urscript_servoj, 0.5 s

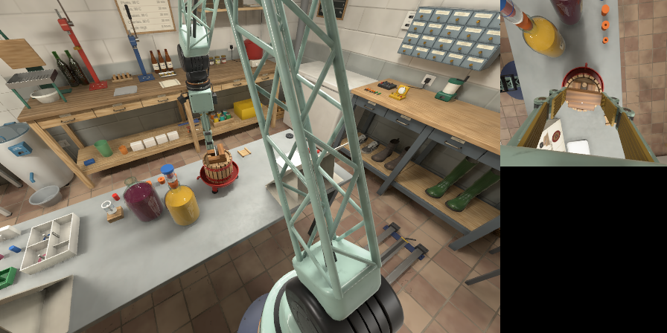R joints 2 31 104 0 45 -77, 767 -25 1077, 0 0 -100, 97 -26 0, 87. Torso joints 155. Camera 51 169 1588, 62 -36 -70, -50 -86 0
servoj([0.0343, 0.5420, 1.8170, 0.0014, 0.7814, -1.3466])
rq_move(130)
set_torso([0.155])

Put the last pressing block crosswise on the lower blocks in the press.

servoj([0.0332, 0.5807, 1.8423, 0.0018, 0.7177, -1.3388])
rq_move(151)
